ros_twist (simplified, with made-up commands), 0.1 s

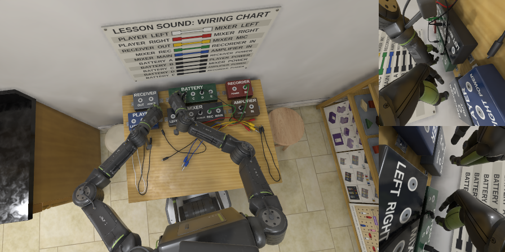R 674 -69 903, 55 -55 -63, 73 68 4, 6, tips 15 32 124, 16 62 126, 6 44 74, -10 40 66, -21 39 60. L 641 94 921, 78 10 -62, -16 99 -3, 11, tips 15 -28 125, 15 -66 125, 7 -43 74, -10 -40 66, -22 -39 59. Base. Camera 283 -8 1965, 21 -5 -98, -26 -96 0

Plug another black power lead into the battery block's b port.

right_twist: {linear: {x: -0.003, y: 0.004, z: -0.025}, angular: {x: 0.00, y: 0.00, z: 0.00}}
right_gripper: {position: 0.006}
right_thumb: {thumb_x: 0.000, thumb_y: 0.000, thumb_z: 0.000}
right_index: {index_x: 0.000, index_y: 0.000, index_z: 0.000}
right_middle: {middle_x: 0.000, middle_y: 0.000, middle_z: 0.000}
right_ring: {ring_x: 0.000, ring_y: 0.000, ring_z: 0.000}
right_little: {little_x: 0.000, little_y: 0.000, little_z: 0.000}
left_twist: {linear: {x: 0.000, y: 0.000, z: 0.000}, angular: {x: 0.00, y: 0.00, z: 0.00}}
left_gripper: {position: 0.011}
left_thumb: {thumb_x: 0.000, thumb_y: 0.000, thumb_z: 0.000}
left_index: {index_x: 0.000, index_y: 0.000, index_z: 0.000}
left_middle: {middle_x: 0.000, middle_y: 0.000, middle_z: 0.000}
left_ring: {ring_x: 0.000, ring_y: 0.000, ring_z: 0.000}
left_little: {little_x: 0.000, little_y: 0.000, little_z: 0.000}
cmd_vel: {linear: {x: 0.000, y: 0.000}, angular: {z: 0.00}}
